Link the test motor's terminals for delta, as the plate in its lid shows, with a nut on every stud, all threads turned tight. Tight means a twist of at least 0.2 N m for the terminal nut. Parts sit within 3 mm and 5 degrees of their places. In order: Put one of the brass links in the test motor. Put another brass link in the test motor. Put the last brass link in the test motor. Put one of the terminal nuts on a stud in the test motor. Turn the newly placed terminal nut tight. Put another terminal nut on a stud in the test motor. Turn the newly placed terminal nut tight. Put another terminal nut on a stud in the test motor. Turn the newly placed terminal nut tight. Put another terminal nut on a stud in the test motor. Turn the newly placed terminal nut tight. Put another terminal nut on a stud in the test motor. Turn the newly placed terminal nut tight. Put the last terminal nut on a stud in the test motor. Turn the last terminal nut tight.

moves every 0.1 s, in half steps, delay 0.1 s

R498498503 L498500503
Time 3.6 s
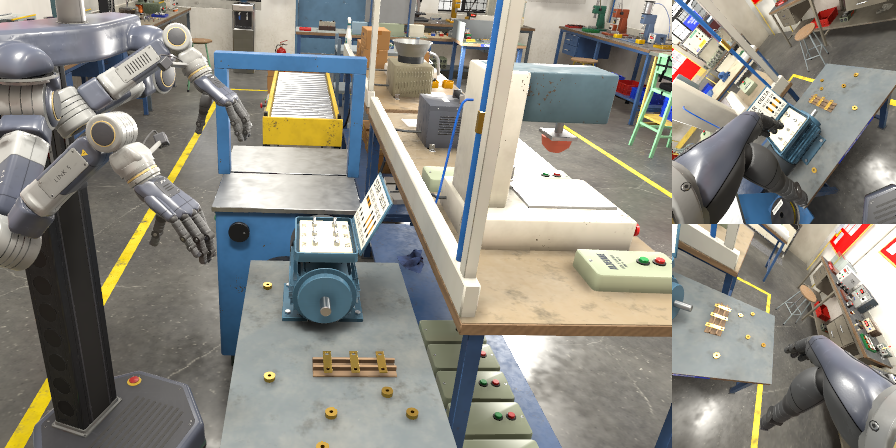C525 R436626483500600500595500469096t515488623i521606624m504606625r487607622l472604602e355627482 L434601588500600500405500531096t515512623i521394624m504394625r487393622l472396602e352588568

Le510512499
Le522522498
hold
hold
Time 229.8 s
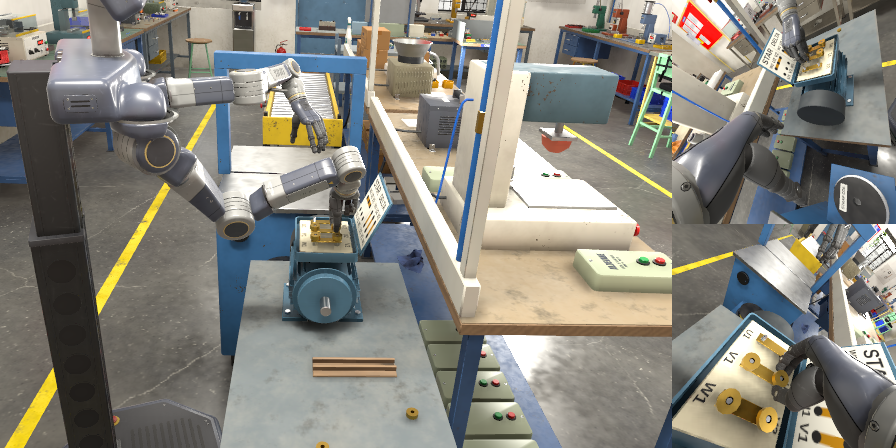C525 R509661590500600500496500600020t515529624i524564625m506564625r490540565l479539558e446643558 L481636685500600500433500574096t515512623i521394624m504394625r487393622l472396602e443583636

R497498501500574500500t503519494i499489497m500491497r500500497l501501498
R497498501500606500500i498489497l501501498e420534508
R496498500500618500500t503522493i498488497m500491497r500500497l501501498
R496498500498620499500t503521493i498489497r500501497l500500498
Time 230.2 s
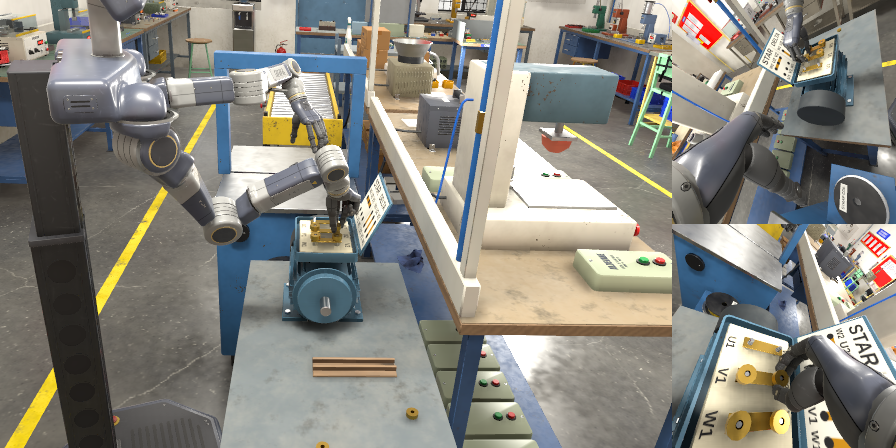C525 R509661590499600500552501586018t514529624i524563625m506562624r490540561l479540555e431650559 L481636685500600500433500574096t515512623i521394624m504394625r487393622l472396602e443583636

R497500501498620499500t504518494i498490497m500492497l500500498
R497500501500620500500t504514496i498492498m500494498r500501497l500500498
R497500501500620500500t503512497i499494498m500495498l500501498e470476541
R497500501498618499500t503509498i499494498m500496499r500501498
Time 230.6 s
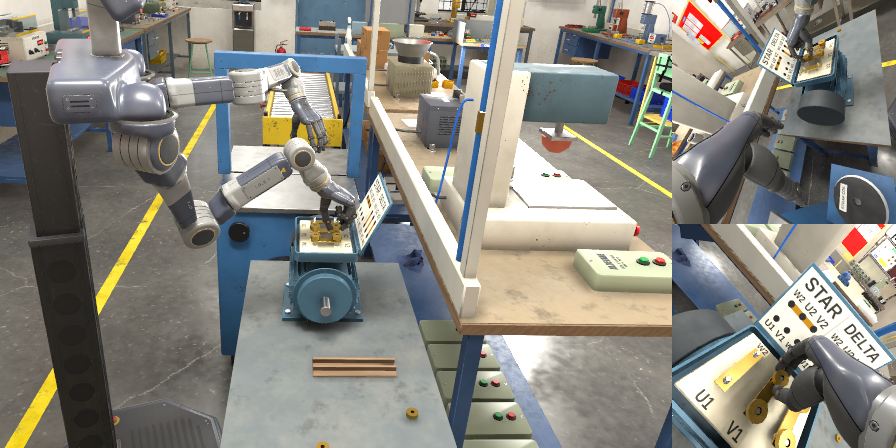C525 R508661590499600501597501524018t514530624i524563625m506563625r490541558l478540553e422651560 L481636685500600500433500574096t515512623i521394624m504394625r487393622l472396602e443583636

R497500501498618499500t502508498i499495498m500497499r500501499
R499500502497620501500t502507498r500502499l500501499
R499500502499620502500
R498500499498620499500t503511497i499493498m500495498
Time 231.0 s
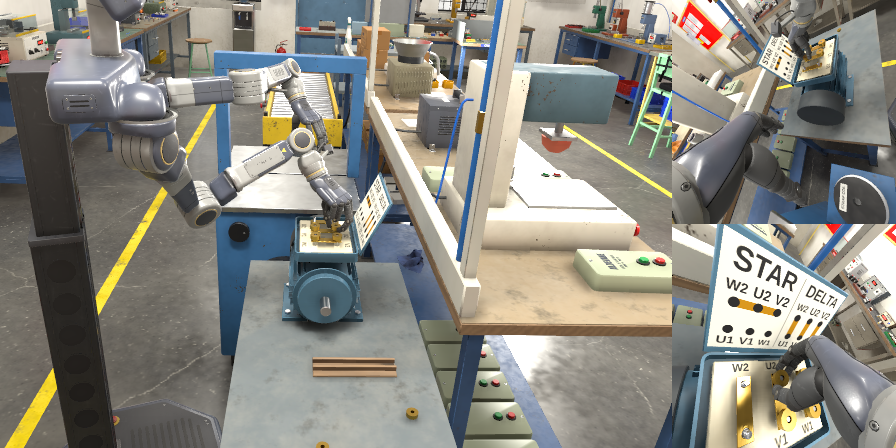C525 R508661590499600501580501440019t514529624i524564625m506563625r490542556l478542551e423641572 L481636685500600500433500574096t515512623i521394624m504394625r487393622l472396602e443583636

R498500499498620499500t504515496i499491498m500493498
R498498499500592500500t502507498i499496499m500497499
R498498499499544502500t500499500i499500500m500500501
R498498499499484502500t500498500i500501500m500502500
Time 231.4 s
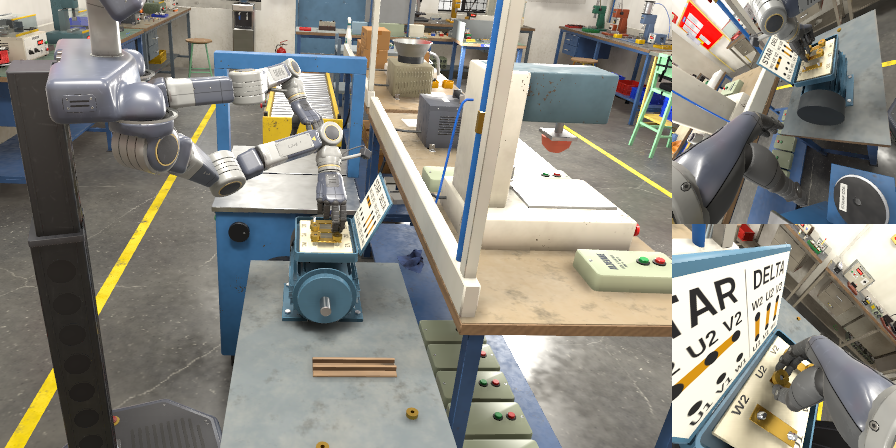C525 R508661590501600501510501401019t515530624i524564625m506564625r490543556l478542551e437624580 L481636685500600500433500574096t515512623i521394624m504394625r487393622l472396602e443583636

R498500499502428501500t500497500i500503500m500503500e446552490
R497500498502394501500t500496500m500503499
R497498498500382500500t500497500i500502499
R497498496500382500500
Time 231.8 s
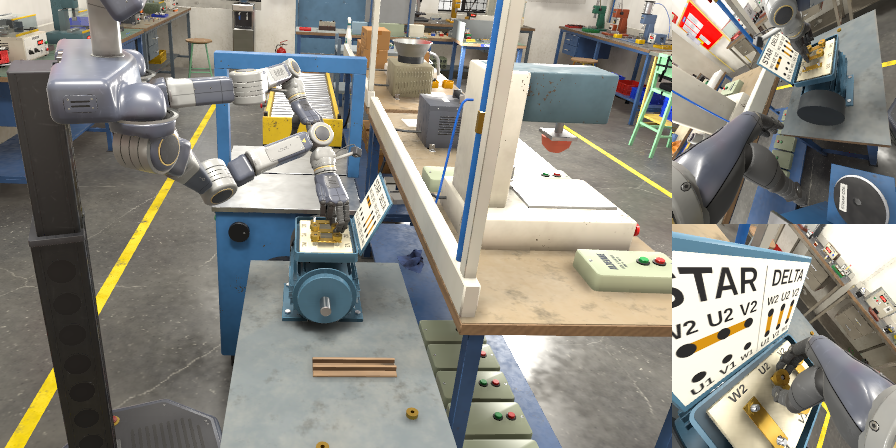C525 R508661591499600501550502413026t514526624i524567626m506567625r490543556l478542551e428633577 L481636685500600500433500574096t515512623i521394624m504394625r487393622l472396602e443583636

R500498496500382500500i500501500
R500498496501382498500
R497498496501382498500
R498498495500382500500m500501500r500498504l500500503e517522466
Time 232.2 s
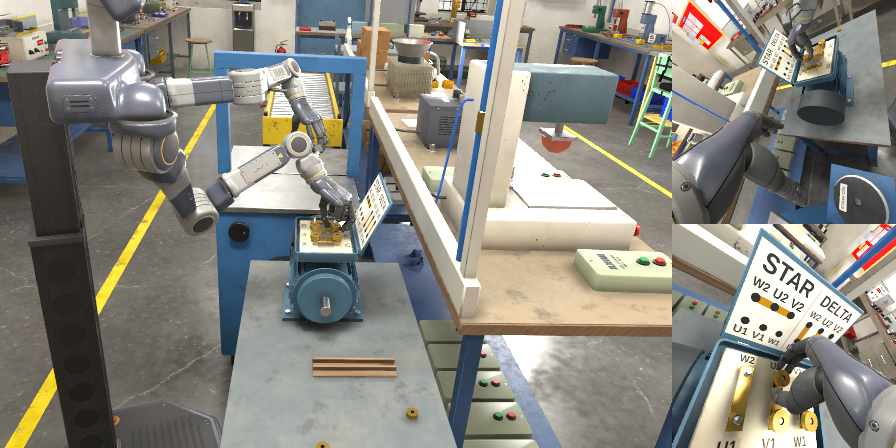C525 R508661591499600501599501485028t514525624i524569625m506568625r490543556l478542551e420648565 L481636685500600500433500574096t515512623i521394624m504394625r487393622l472396602e443583636

R500500496500382500500i500501500r500499504l500499504
R499500497500382500500t501499501r500498507l501497506
R499500497502380501500m500501501l501499503
R499500497502380501500t501504500i500495500m500496500r500499506l501498505e585468504
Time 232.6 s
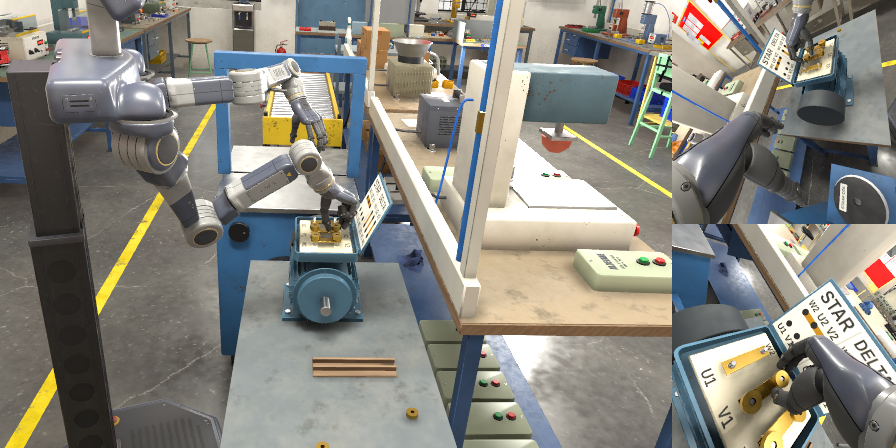C525 R508661590500600499574501567029t514525624i524569625m506569625r490541560l478541555e427650559 L481636685500600500433500574096t515512623i521394624m504394625r487393622l472396602e443583636

R499498497502380501500t500505500i500495500m500496500
R499496497502408501500t500505500i500495500m500495500
R500496496502456501500t500503500i500500499m501500500
Rt500510497i499498499m500498499r500500498l500501498
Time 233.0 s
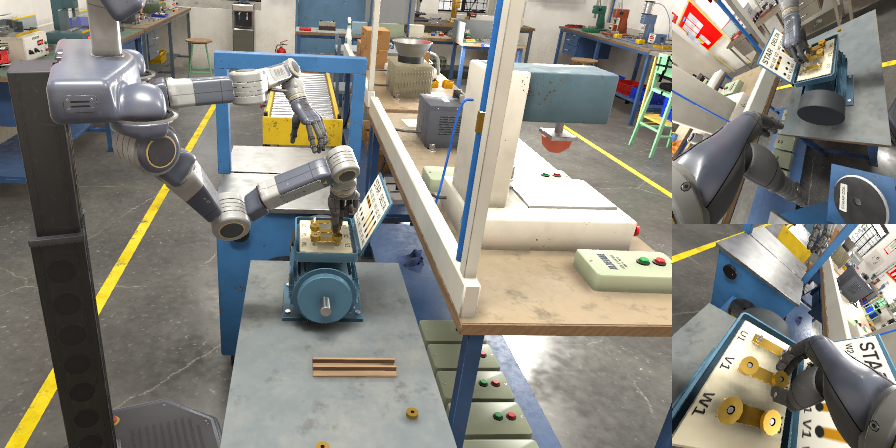C525 R509661590500600499502501600023t516526625i524565625m506565625r490540566l479539559e444644559 L481636685500600500433500574096t515512623i521394624m504394625r487393622l472396602e443583636

R497498498t501518494i499494498m500494497r500500497l501500497
Rt502522492i499491497m499491496l501500497
R497498501499526502500i499491497r500500497l501501497
R497498501499574502500t503521493i499489497m499491497r500500497l501500497
